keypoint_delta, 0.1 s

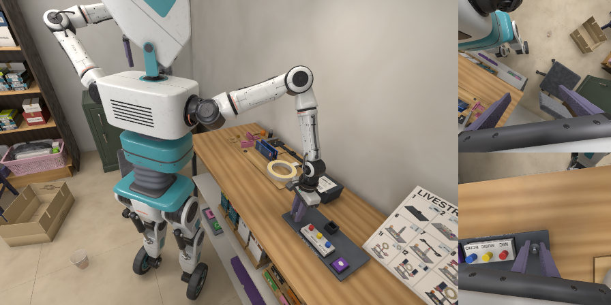R 324 684 564, 0 100 0, -24 0 97, 25. L -436 248 1127, 0 100 0, -94 0 35, 128. Base. Camera 720, 3 56 83, 100 -6 0

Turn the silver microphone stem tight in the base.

R500500500483500511518500489 L500500500 B500500500
